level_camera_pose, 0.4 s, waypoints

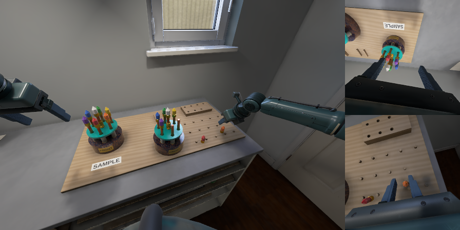R 276 408 495, -16 86 49, 95 0 31, 32. L -358 209 265, -8 89 44, -99 0 -17, 90. Base. Head -8 36. Camera 494, 0 59 81, 100 0 0
R569602374484586549595500531032 L410552316492589544401500483090 B500500500 E500500

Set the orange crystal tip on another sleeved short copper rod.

R570612373484586549595500530032
